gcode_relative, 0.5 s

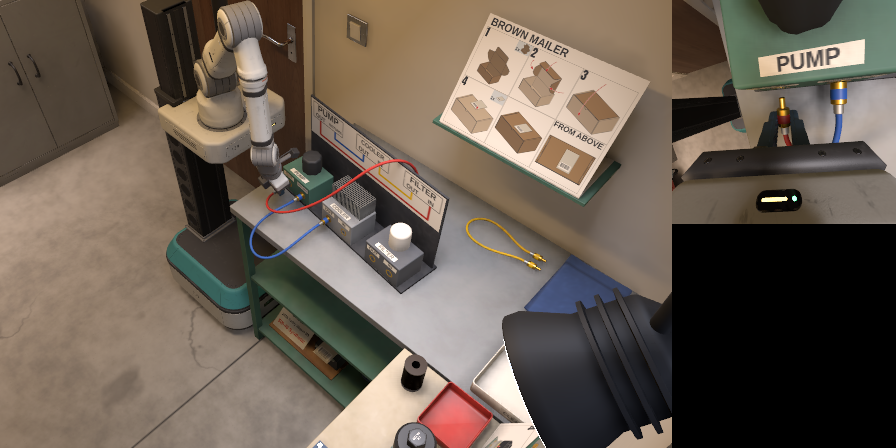R 363 -34 45, -13 31 -94, 98 -13 -18, 16. Base. Camera 1383 -903 1374, -44 50 -75, 73 68 2

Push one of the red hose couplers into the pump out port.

G91 G1 X1.0 Y6.7 Z3.4 A-5.9 B0.7 C1.2 S0.3
